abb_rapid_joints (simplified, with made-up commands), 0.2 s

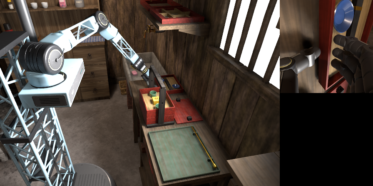R joints -71 82 -27 74 -52 10 115, 669 631 37, 63 7 -78, 77 9 63, 25, tips 0 -25 176, 30 23 178, 0 23 178, -30 23 178. Torso joints 740. Base. Camera 449 -827 937, 4 83 -56, 100 -5 -1
MoveAbsJ [-71.3,82.2,-27.2,74.1,-51.7,10.2,114.8], v10, fine, tool0;
g_MoveTo 24.8;
Set_thumb [0.0,-25.0,176.0];
Set_index [30.3,23.2,177.8];
Set_middle [0.0,23.1,177.6];
Set_ring [-30.3,22.6,177.8];
Set_torso [740.1];
Set_base [0.0,0.0,0.0];

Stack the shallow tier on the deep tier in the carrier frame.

g_MoveTo 16.6;
Set_thumb [0.0,-20.0,176.0];
Set_index [30.3,19.2,177.8];
Set_middle [0.0,19.1,177.6];
Set_ring [-30.3,18.7,177.8];
